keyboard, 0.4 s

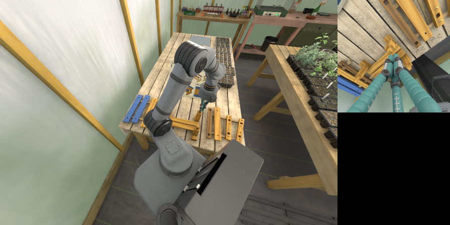R 229 630 482, 1 100 -2, 97 -1 -25, 2. Base. Camera 832, 0 81 58, 100 0 0

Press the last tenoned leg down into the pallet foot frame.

> d3 f21 w10 x2
